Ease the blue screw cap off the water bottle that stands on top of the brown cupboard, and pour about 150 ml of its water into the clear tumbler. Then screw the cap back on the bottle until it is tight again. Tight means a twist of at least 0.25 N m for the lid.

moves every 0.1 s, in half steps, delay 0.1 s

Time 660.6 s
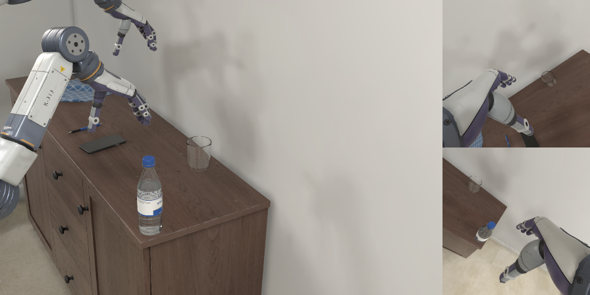C526 R447631540500600500585500553096t515488623i521606624m504606625r487607622l472604602e396639476 L442623652500600500415500447096t515512623i521394624m504394625r487393622l472396602e352587685

hold
Re495488488
Re487468473
Re482452461
Re481448460
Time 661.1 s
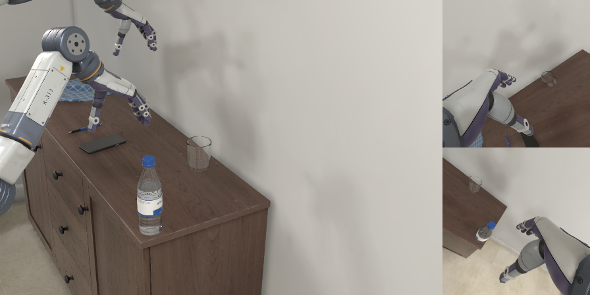C526 R447631540500600500585500553096t515488623i521606624m504606625r487607622l472604602e395637474 L443623652500600500415500447096t515512623i521394624m504394625r487393622l472396602e352587685

Re482450465
Re482454470
R501500498e484458475
Re485462478
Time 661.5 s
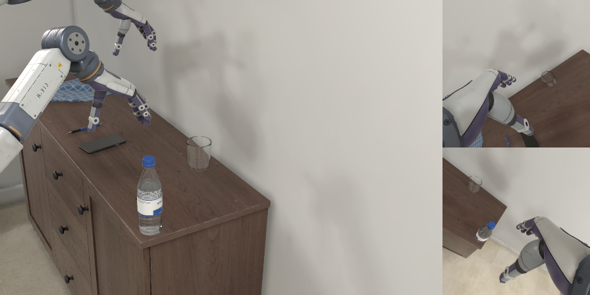C526 R447631540500600499585501553096t515488623i521606624m504606625r487607622l472604602e391627467 L442623652500600500415500447096t515512623i521394624m504394625r487393622l472396602e352587685

hold
hold
hold
R504504505504502500500 L496498498r500502500l500501501
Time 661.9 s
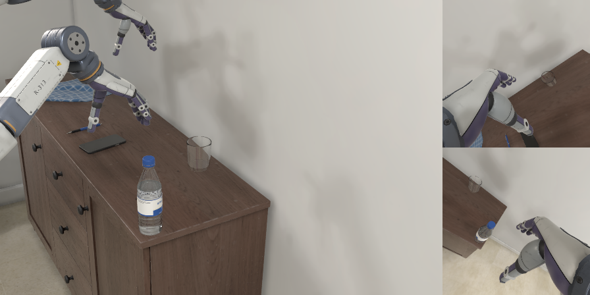C526 R447631540500600500585500553096t515488623i521606624m504606625r487607622l472604602e389622464 L442623652500600500415500447096t515512623i521394624m504394625r487393622l472396602e352587685

R511510508509504500500 L494494494t500493502i500504501m500502500r500503500l500502501
R524518515516508500500 L490492493t500497501i500503501m500503500r500503500
R534526521522512501500 L489492492t500487503i500507502m500505500r500503500l500502501
R543536525531516501500 L484490487t500499500i500501500m500503500
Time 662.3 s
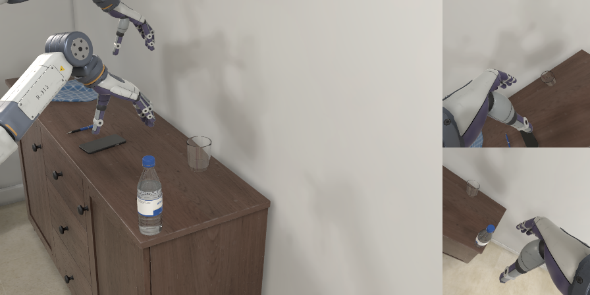C526 R450633543500600507587497550096t515488623i521606624m504606625r487607622l472604602e389623464 L441622651500600500415500447096t515508624i521397625m504396625r488396622l472398603e352586685

R546542529536518501500 L479488484t500493501i500505501r500503500l500502501
R542546527538520500500 L475486480t500503499i500500499l500500501
R538546523538520500500e477552508 L471484478t500492501i500504501m500504500r500503500l500502501
R531548519538520500500 L469484474t500502499i500500499l500499500
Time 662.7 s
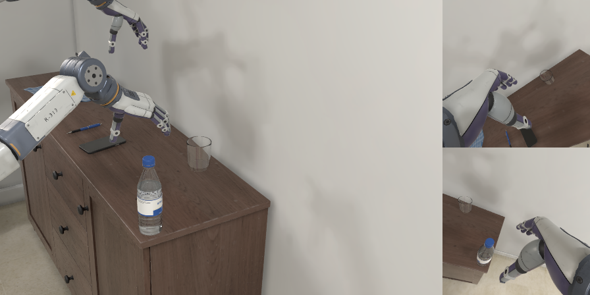C526 R458641549501595530592488537096t515488623i521606624m504606625r487607622l472604602e387630466 L437619648500600500415500447088t515503625i521402626m504398625r488399622l472399604e351585686

R525548513538520500500 L465484472t500491501i500504501r500503500l500503502
R517552511538520500500 L462486470t500503499i500501499m500502500
R511552508538520500500 L458488468t500492501i500504501m500504500r500503500l500503501
R505554503538520500500 L458492468t500503499i500501499m500503500
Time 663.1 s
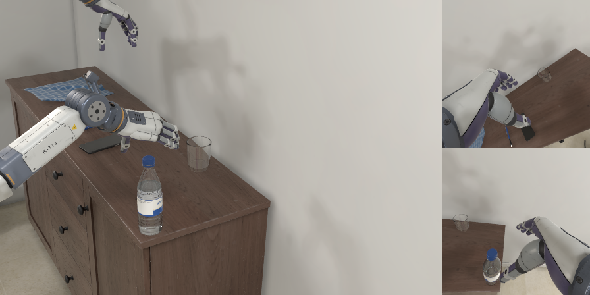C526 R462649552505587550595481523096t515488623i521606624m504606625r487607622l472604602e381643469 L431617643500600500415500447079t515498626i521405626m504402625r488402622l472402606e349582687

R498554499538520500500 L458494468t500492500i500503500m500503500r500504500l500502501
R492556494538520502500 L458498468t500503499i500501499m500502500l500501501
R487558491538518502500 L458502468t500492500i500504500m500504500r500504500l500503501
R485558490538518500500 L459506467t500503499i500501500m500503500r500502500l500501501
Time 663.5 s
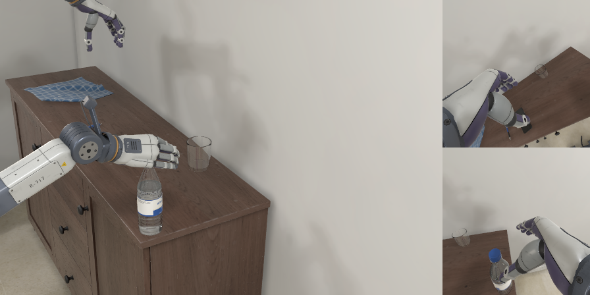C526 R463660553513569571598478503096t515488623i521606624m504606625r487607622l472604602e368659475 L422616637500600500415500447074t515496625i521408626m504406625r488406621l472405607e348581687

R482558491538520500500 L459508467t500491500i500505501m500503500r500503500l500503501
R481558490538520500500 L459510467t500503499i500499500m500501500
R480558491538520502500 L460514469t500491500i500506500m500503500r500503500l501503501
R481558492538518502500 L462516470t500503499i500501499
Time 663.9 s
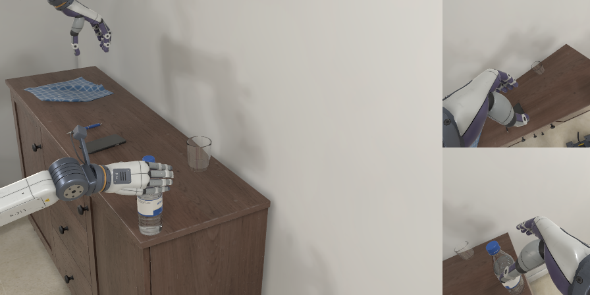C526 R460670551523549584597480485096t515488623i521606624m504606625r487607622l472604602e352669483 L414617630500600500415500447067t515492625i521410626m504409625r488410621l472408608e348580687

R481560492538518500500 L465516472t500492500i500502500m500503500r500503500l500503501
R481560492538518500500 L469516477t500503500i500500499m500503500l500502501
R481560490538520502500 L475516480t500501500i500502500m500504500r500503500l500503501e502494496
R482560491538520502500 L477514483t500497500i500503500m500501500e500490496
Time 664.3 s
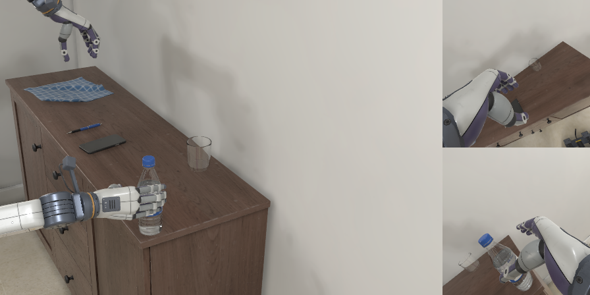C526 R456681550533527590594487469096t515488623i521606624m504606625r487607622l472604602e340672488 L408620625500600500415500447061t515489625i521413625m504413625r488413621l472411609e349580687

R481558492538520502500 L481512485t500501500i500501500r500504500l500503500
R483550498533516502500 L485510490t500492500i500505500m500502500
R485540499527514501500 L490508493t500499500i500503500m500504500r500504500l500503500e499490497
R491528500518510501500 L492506494t500488499i500506500r500502500l500502500e497486496
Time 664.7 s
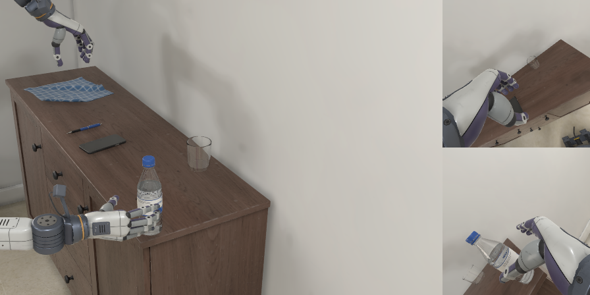C526 R454690549544507590590497456096t515488623i521606624m504606625r487607622l472604602e330681510 L404623623500600500415500447055t515487625i521417625m504415625r488417621l473414609e349579686

R494518499512506499500 L493506492t500502500i500501500
Lm500501500
hold
R500500500
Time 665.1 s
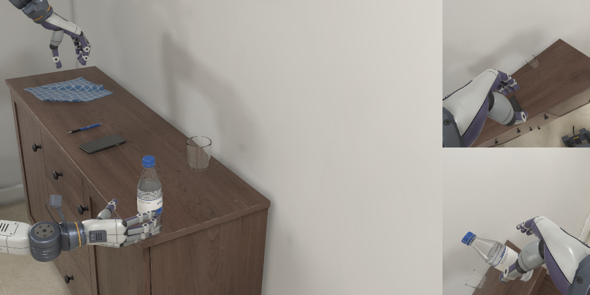C526 R453693548547500588588500453096t515488623i521606624m504606625r487607622l472604602e327684521 L403624621500600500415500447052t515486625i521419625m504418625r488418621l473416609e349577685

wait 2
R503500506
R509500516
R519500533
R525500546
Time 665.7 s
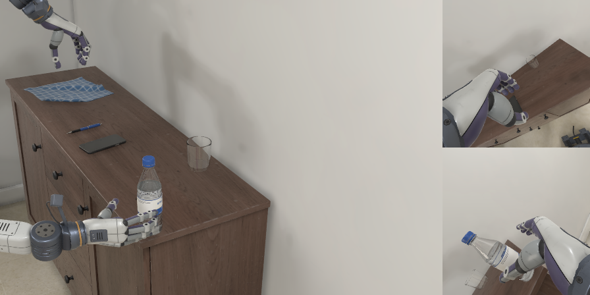C526 R453693550547500588588500453096t515488623i521606624m504606625r487607622l472604602e328684521 L403624621500600500415500447053t515487625i521419625m504418625r488418621l473416609e349578685

R531500560
R536502569
R536500569
R534500564e536508517
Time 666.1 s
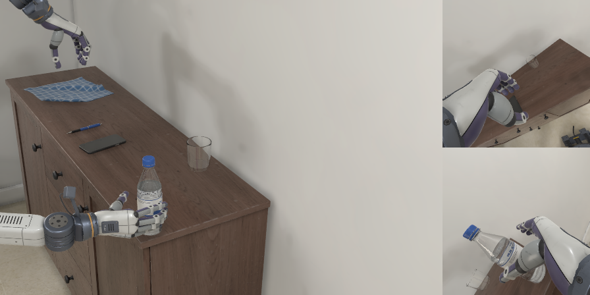C526 R459693560547500588588500453096t515488623i521606624m504606625r487607622l472604602e333685525 L403624622500600500415500447054t515487625i521419625m504418625r488418621l473416609e349578685

R529500552e532504513
R523500542
R514500528
R508500518
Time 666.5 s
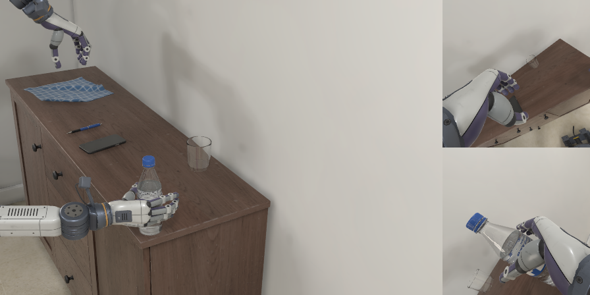C526 R465693571547500588588500453096t515488623i521606624m504606625r487607622l472604602e340687529 L403623622500600500415500447054t515487625i521419625m504418625r488418621l473416609e349577685

hold
hold
hold
Ri500495501m500495500r500495500l500497502
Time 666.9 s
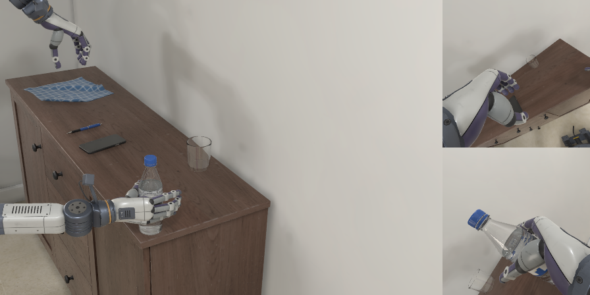C526 R466693573547500588588500453096t515488623i521606624m504606625r487607622l472604602e341687530 L403624622500600500415500447054t515487625i521419625m504418625r488418621l473416609e349577685

hold
Ri500493501m500495500r500495500l500497502
Ri500494500m500495500r500495500l500496502
Ri500495500m500495500r500495500
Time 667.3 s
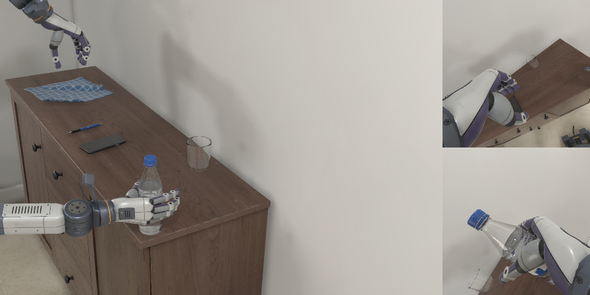C526 R466693573547500588588500453096t515488623i521600625m504602625r488602622l472601604e341687530 L403624622500600500415500447054t515487625i521419625m504418625r488418621l473416609e349577685

Ri500496500m500495500r500495500l500497501
Ri500495500m500495500r500495500l500499501
Ri500495500m500495500r500495500
Ri500496500m500495500r500495500l501491504
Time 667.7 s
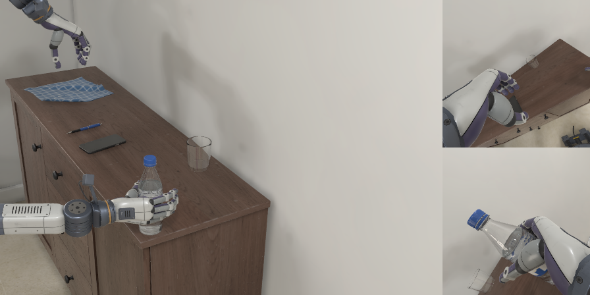C526 R466693573547500588588500453091t515488623i521593626m504595625r488595622l472598606e341687530 L403624622500600500415500447054t515487625i521419625m504418625r488418621l473416609e349577685

Ri500495500m500495500r500495500l500499501
Ri500495500m500495500r500495500l500498501
Ri500495500m500495500r500495500l500495501
Ri500495500m500495500r500495500l500495502
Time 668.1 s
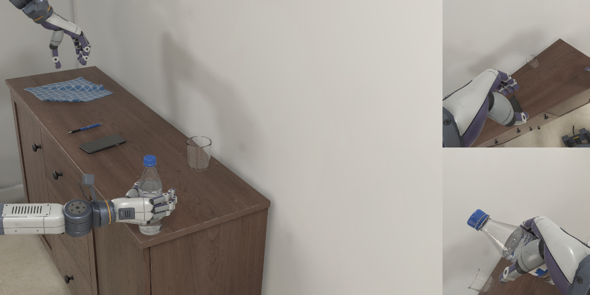C526 R466693573547500588588500453085t515488623i521587625m504589625r488589622l472594608e341687530 L403624622500600500415500447054t515487625i521419625m504418625r488418621l473416609e349577685

Ri500495500m500495500r500495500l500495501
Ri500495500m500495500r500495500l500494500
Ri500495500m500495500r500495500l500496500
Ri500495500m500495500r500495500l500496500
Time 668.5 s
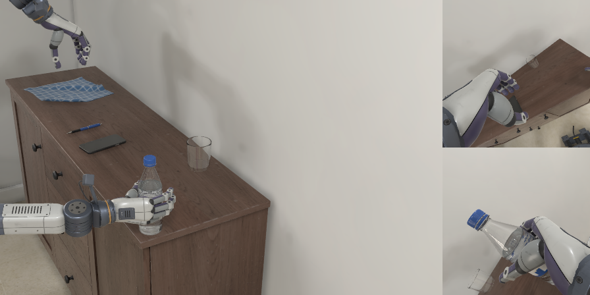C526 R466693573547500588588500453079t515488623i521581625m504583625r488583622l472586609e341687530 L403624622500600500415500447054t515487625i521419625m504418625r488418621l473416609e349577685

Ri500495500m500495500r500495500l500495500
Ri500495500m500495500r500495500
Ri500495500m500495500r500495500l500496500
Ri500495500m500495500r500495500l500495500
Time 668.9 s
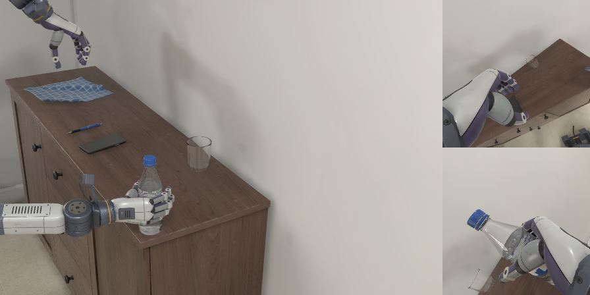C526 R466693573547500588588500453073t515488623i521575625m504577625r488577622l472580609e341687530 L403624622500600500415500447054t515487625i521419625m504418625r488418621l473416609e349577685

Ri500495500m500495500r500495500l500495500
Ri500495500m500495500r500495500l500495500
Ri500495500m500495500r500495500l500495500
Ri500495500m500495500r500495500l500495500
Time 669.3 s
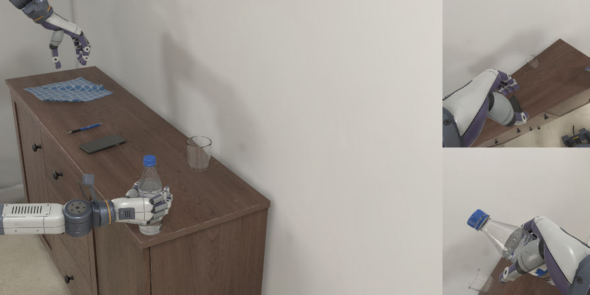C526 R466693573547500588588500453067t515488623i521569625m504571625r488571622l472575609e341687530 L403624622500600500415500447054t515487625i521419625m504418625r488418621l473416609e349577685

Ri500494500m500495500r500495500l500495500
Ri500494500m500495500r500495500l500501500
Ri500500499m500495500r500495500
Ri500501499m500495500r500495500
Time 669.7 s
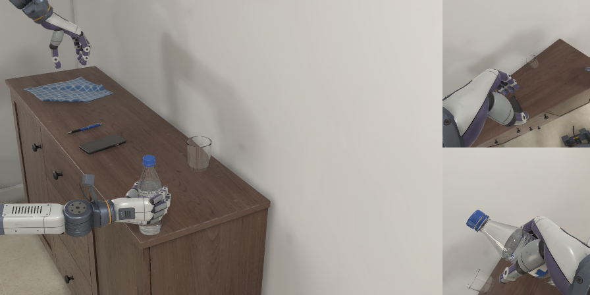C526 R466693573547500588588500453062t515487623i521563626m504564625r488564622l472571609e341687530 L403624622500600500415500447054t515487625i521419625m504418625r488418621l473416609e349577685

Rm500495500r500495500
Rm500495500r500495500
Ri500501500m500495500r500500499
Rm500495500
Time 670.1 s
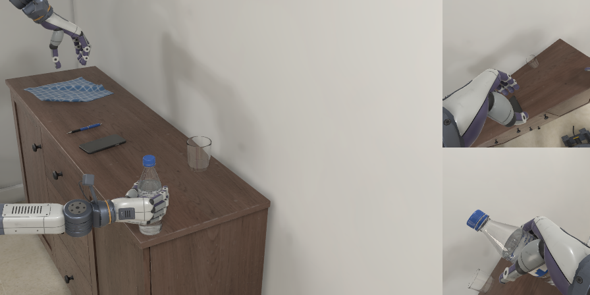C526 R466693573547500588588500453059t515487623i521565625m504558625r488560622l472573609e341687530 L403624622500600500415500447054t515487625i521419625m504418625r488418621l473416609e349577685

Rm500495499r500501499
Rt500511503i500498500m500498499r500499500l500499500
Rt500525505i500491498m500496498r500498499
Rt501537504i499485496m500493496r500496499l500498500
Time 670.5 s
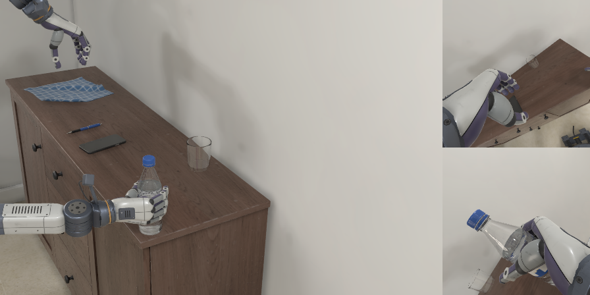C526 R466693573547500588588500453057t515488623i521565625m504555626r488561622l472573609e341687530 L403624622500600500415500447054t515487625i521419625m504418625r488418621l473416609e349577685

Rt501535502i499483494m501489494r501493498l501497500
Rt500530500m501489494
hold
Rt498525499i500486495l500497500
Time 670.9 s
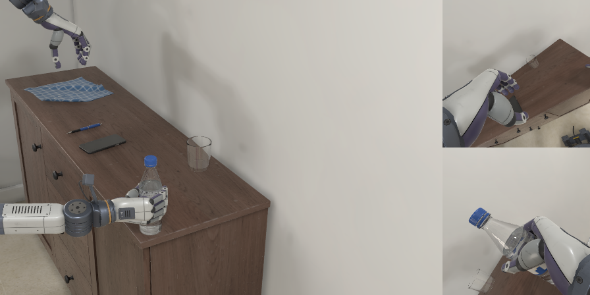C526 R466693573547500588588500453039t517505627i520562624m505555625r488560622l472572609e341687530 L403624622500600500415500447054t515487625i521419625m504418625r488418621l473416609e349577685

R502500501502500501500r500494498
hold
hold
R496490503i500488496m500491496r501494498l501496499
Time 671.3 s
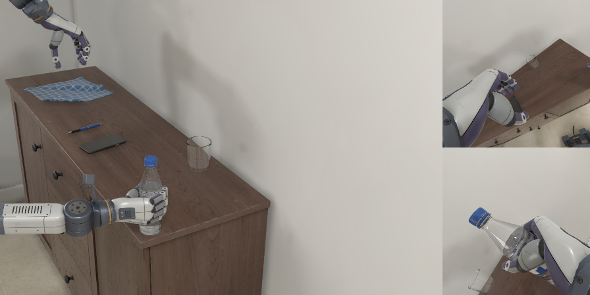C526 R466693573547500588588500453036t516507626i521561623m505554624r487559621l472571609e341687530 L403624622500600500415500447054t515487625i521419625m504418625r488418621l473416609e349577685

R494476506
R489448512500498500500e517486396
R483424518499498497500e552464328
R472408523499496497500t497523500i499488497m500492496l501497500e582438301
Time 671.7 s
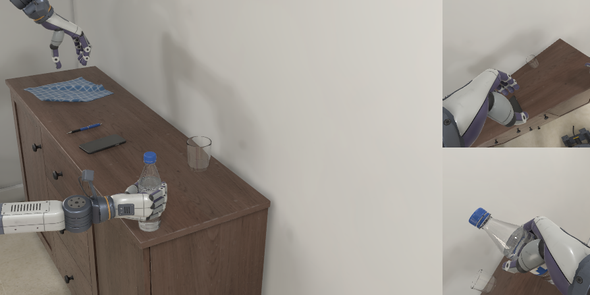C526 R465689574547500588588500453035t516507626i521561623m504554625r488559621l472570609e342686523 L403624622500600500415500447054t515487625i521419625m504418625r488418621l473416609e349578685

R464408528500494500500e588430336
R451422544499492502500e565446401
R438438560500490500500e536468454
R424462573501488498500e507492490
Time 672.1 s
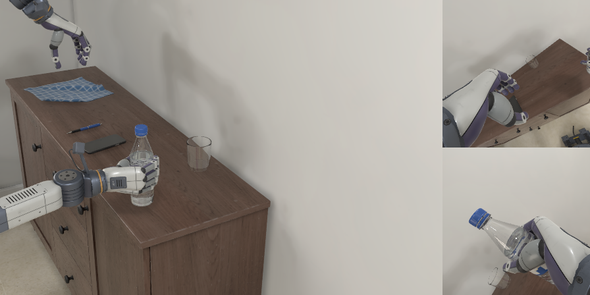C526 R459672580544500590590500456037t515505626i520562624m504554625r488559621l472571609e355675492 L403624621500600500415500447054t515487625i521419625m504418625r488418621l473416609e349578685

R419480575499488497500e488510514
R418494576499486497500e477518526
R418498576499486497500e474520531
R417498578501486498500t498523500m501493497l501497500e475520534 L500502500
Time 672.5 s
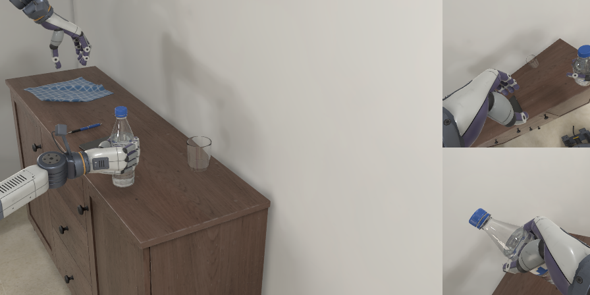C526 R443668594537499593593499463037t515505626i520562624m504554625r488559621l472571609e354676493 L403624622500600500415500447054t515487625i521419625m504418625r488418621l473416609e349578685

R417498578501488498500e474520536 L499506502
R417498578501486498500 L497512501
R415498577499486497500 L498520499
R415498577499486497500 L498526499
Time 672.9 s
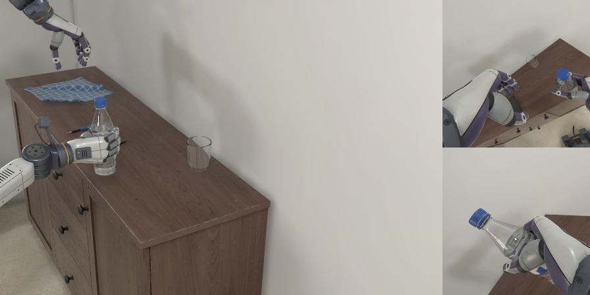C526 R427668609529498596596498471038t514505626i520562624m504554625r488559622l472571609e349680501 L403625622500600500415500447054t515487625i521419625m504418625r488418621l473416609e349578685

R418498576498488499500 L500530500
R427500568498488499500 L500528500
R441500555500490500500e477510535 L500522500
R460500537500492500500 L500514500
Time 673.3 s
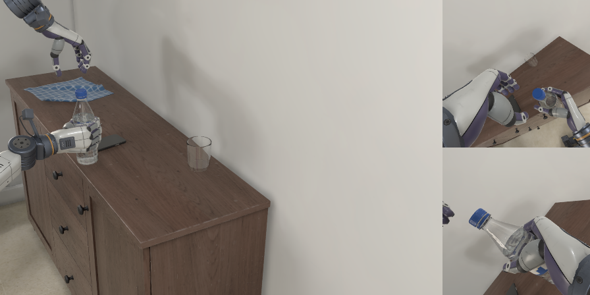C526 R411667623522498598598497478038t514505626i520562624m504554625r488559622l472571609e344683509 L403630622500600500415500447054t515488625i521419625m504418625r488418621l473416609e350581686

R473498524 L498510499
R487498511
hold
L500500500
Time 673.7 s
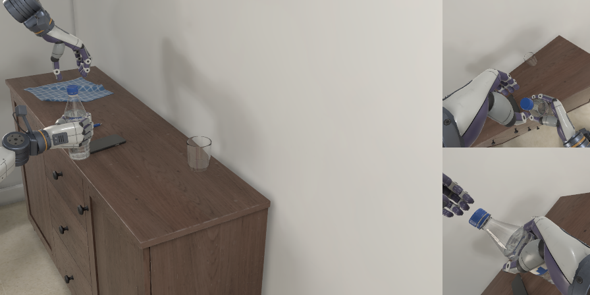C526 R405667629518498598598497482038t514505626i520562624m504554625r488559622l472571609e341684513 L403632622500600500415500447054t515488625i521419625m504418625r488418621l473416609e350582686

Rt500523500i500489496m500494497r500495499
hold
L500502500500508500500t500498500i500501500m500501500r500501500l500501500
Ri500489497r501494498 L501506503500526500500t500492499i500504500m500502500
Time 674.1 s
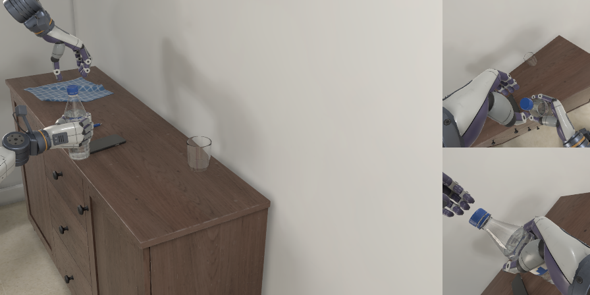C526 R405668629518498598598496482037t514505626i520562624m504554625r487559622l472571609e341684513 L403632622500600500415500447054t515488625i521419625m504418625r488418621l473416609e350582686

L503510504500540500500t500496500i500502500m500501500r500503500l500502500
L502512505500546500500t501486498i500508499m500505499
L500512504500548500500t500503500i500499500m500502500
L499512502500550500500m500501500
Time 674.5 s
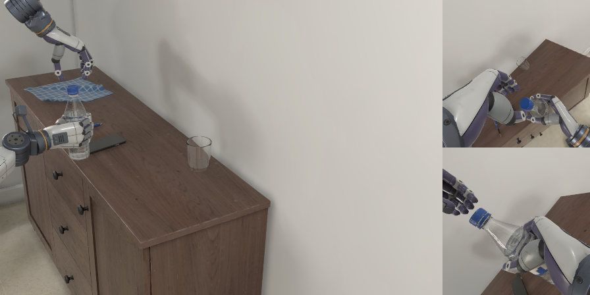C526 R405668629518498598598496482037t515506626i521562624m503554625r488559622l472571609e341684513 L403634622500600500406500467044t515481624i521423625m504420625r488420621l473418610e346584691

L500512500498550499500
L500512500498548499500i500499500
L499510502498540499500
hold
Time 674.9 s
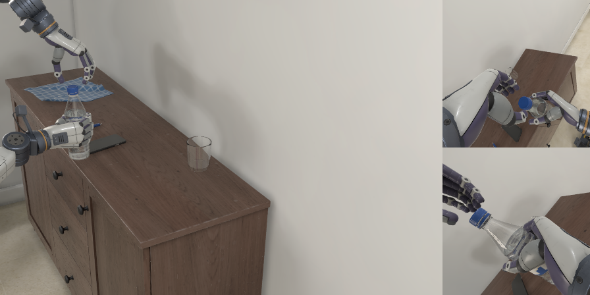C526 R405668629518498598598496482037t515506626i521562624m503554625r488559622l472571609e341684513 L404636622500600500400500499048t515485624i521421625m504422625r488421622l473418610e341589697

L500502500500508500500
hold
Rt499523500i500489497m501494498l502497500
L498500499t500499500r500501500l500501500
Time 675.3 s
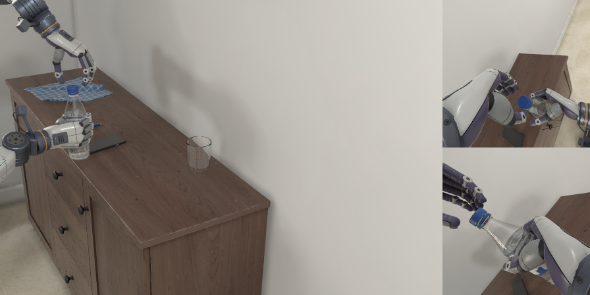C526 R405668629518498598598496482037t515506626i521562624m503554625r488559622l472571609e341684513 L404637623500600500400500510048t515485624i521421625m504422625r488421622l473418610e339590699

L497508496i500501500m500501500
L497516494t500497500i500503500m500503500r500503500l500503500
L497524494t500492500i500504500m500502500
L499524497t500497500m500503500r500503500
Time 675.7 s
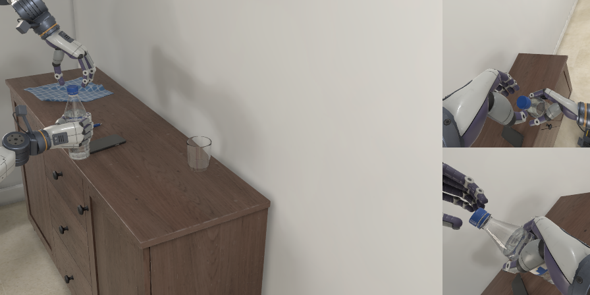C526 R405668629518498598598496482038t515506626i521562624m504555625r488559622l472571609e341684513 L403638622500600500400500509046t515484624i521422625m504423625r488422622l472420610e339591698

L498520499t500490499i500505500m500503500r500502500l500503500
Ri500490497r500494498l501498500 L500510500t500501500i500501500m500502500
L498504499t500490498i500505499m500502499
Lt500504500i500499500m499500500
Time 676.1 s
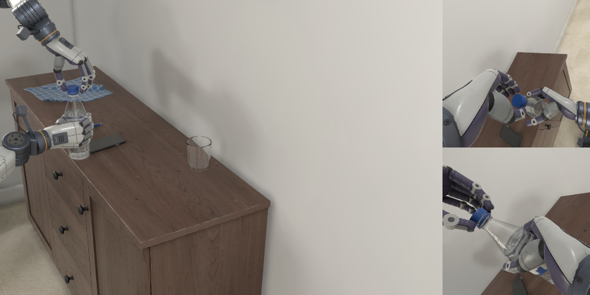C526 R405668629518498598598497482037t515506626i521562624m504555625r488559622l472571609e341684513 L403642622500600500400500509035t515477624i521427625m504426625r488425622l472423609e340593698

Li500504500m500504500r500505500l500503500
L500500500t500504501l500504500
Li500504500m500504500r500505500l500504500
R498500499498500499500 Lt500501500i500504500m500504500r500505500l500504500
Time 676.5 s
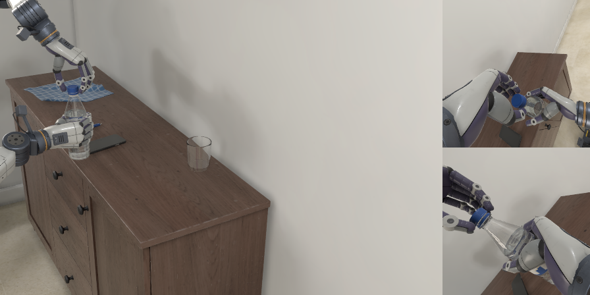C526 R405668629518498598598497482037t515506626i521562624m504555626r487559622l472571610e341684513 L403642622500600500400500509035t515480624i521430625m504429625r488429622l472426609e340593698

Li500504500m500504500r500505500l500505500
Li500504500m500504500r500505500l500505500
Li500504500m500504500r500505500l500505500
Li500504500m500504500r500505500l500506500
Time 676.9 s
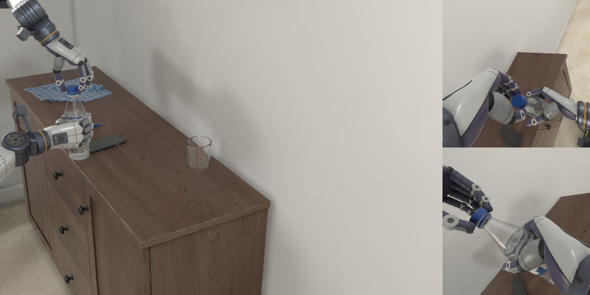C526 R405668629518498598598496482037t515506626i521562624m504555626r487559622l472571610e341684512 L403642622500600500400500509031t515481624i521435625m504434625r488435622l472432610e340593698

R500498500 Li500499500m500504500r500505500l500506500
Lm500504500r500505500l500506500
R500498500 Lt500499500i500501500m500499500r500503500
Lt501489499i500507499m500501499l500501500
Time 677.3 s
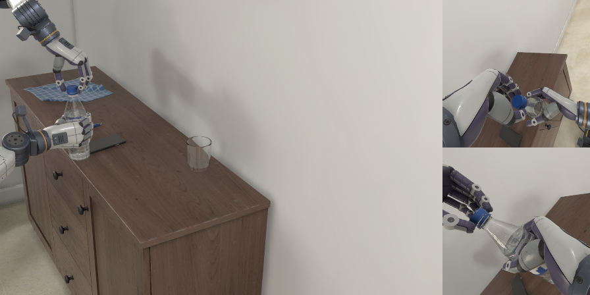C526 R405668629518498598598496482037t515506626i521562624m504555626r487559622l472571610e341684512 L403642622500600500400500509029t515481624i521435625m504438625r488441622l472439610e340593698

Lt502476494i500514496m500505497
Lt503464488i499520493m500510496
Lt503467488i499519492
Rt499523500i500490498m500495498 Lt504466488i499522492m501512496r500502500l501502500
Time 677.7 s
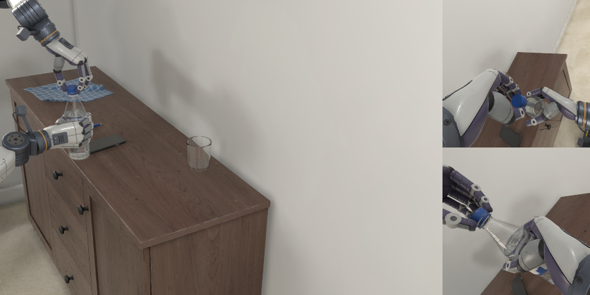C526 R405668629518498598598496482037t515506626i521562624m504555626r487559622l472571610e341684513 L403642622500600500400500509023t515476624i521437625m504437625r488442622l472440610e340593698

Lt504466487i499523491m501513495
hold
Lt504465486m501513495
hold
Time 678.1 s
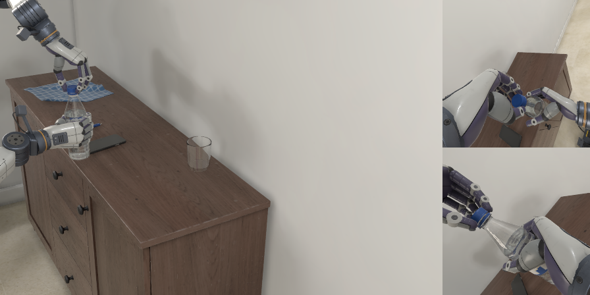C526 R405668629518498598598496482038t515506626i521563625m504555626r487559622l472571610e341684512 L403642622500600500400500509022t515475624i524438626m504438625r488444622l473442610e340593698

L500500500500490500500
L500500500500470500500
L499500497500450500500
L499500497500442500500t506463485i496523491m500515494
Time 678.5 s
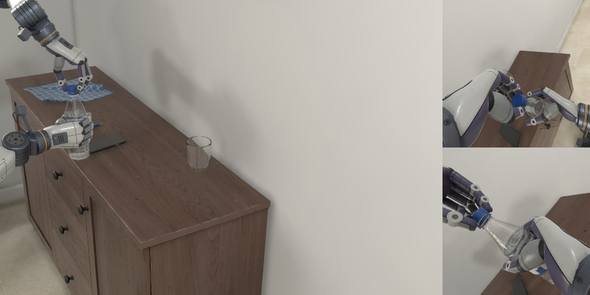C526 R405668629518498598598496482038t515506626i521564625m504555626r487559622l472571610e341684512 L403642622500600500400500502022t514475624i524438626m504437626r488444622l473442610e341593697

L501500498500440500500t509462484i496523490m500516493
L500500500500438500500t513462484i496523490
Ri499488496 L500500500502438501500m501517492
L500500500502440501500
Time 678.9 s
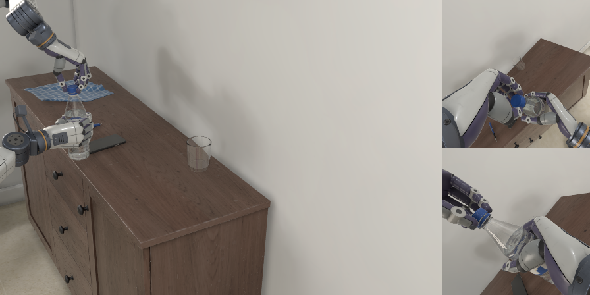C526 R405668629518498598598496482038t515506626i521564625m504555626r487559622l472571610e341684512 L403642622500600500407500463020t509474623i527441625m503436626r488444622l473442610e348591690

L499500497500440500500t516463484i491520490m501518492e535472451
L499498497500440500500t518464484i490521489e529446445
L498498499500448500500t521464484i491523489m501519491e521444452
L497498501501468503500t525463484i496522490m502520491
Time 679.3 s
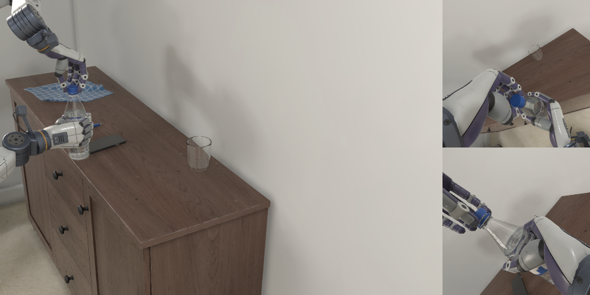C526 R405668629517498598598496483037t514506626i520563624m504555626r487559622l472571610e342684512 L403643622501600500428500431019t503472622i524441625m503435626r488444622l473442610e355586681

hold
L499500502499496502500t526463483i495523489
hold
L498500499500496500500
